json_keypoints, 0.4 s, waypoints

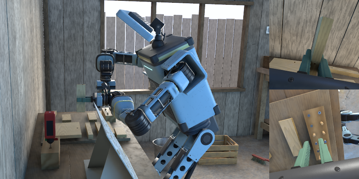R 374 -167 923, 0 -1 -100, -100 1 0, 22. L 546 37 985, 99 -11 1, -11 -99 0, 15. Base. Camera 658 1752 1405, -23 -95 -21, -97 23 2
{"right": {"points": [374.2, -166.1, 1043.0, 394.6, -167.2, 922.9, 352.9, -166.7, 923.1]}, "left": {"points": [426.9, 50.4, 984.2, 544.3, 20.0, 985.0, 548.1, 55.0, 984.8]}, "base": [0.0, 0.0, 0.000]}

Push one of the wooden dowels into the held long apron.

{"right": {"points": [373.4, -168.0, 991.4, 393.9, -169.1, 871.3, 352.2, -168.6, 871.5]}, "left": {"points": [426.9, 50.6, 984.4, 545.2, 27.7, 985.2, 547.3, 47.6, 985.1]}, "base": [-0.2, 0.2, 0.000]}
